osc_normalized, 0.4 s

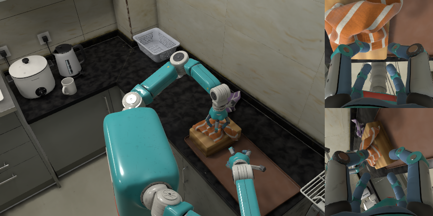R 428 -108 210, 34 75 -57, -85 -1 -52, 49, tips 0 -31 123, 31 0 123, 0 31 123, -32 0 123. L 430 110 181, 0 1 -100, 87 -50 -1, 44, tips 0 29 123, 29 0 123, 0 -29 124, -29 0 123. Base. Camera -28 -786 1259, 15 71 -69, 96 -27 -7

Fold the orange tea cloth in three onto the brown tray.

[0.000, 0.000, 0.000, 0.000, 0.000, 0.000, 0.21, 0.000, 0.000, 0.000, 0.000, 0.000, 0.000, 0.000, 0.000, 0.000, 0.000, 0.000, 0.000, -0.004, 0.005, -0.090, 0.000, 0.000, 0.000, 0.30, 0.000, 0.000, 0.000, 0.000, 0.000, 0.000, 0.000, 0.000, 0.000, 0.000, 0.000, 0.000, 0.000, 0.000, 0.000]
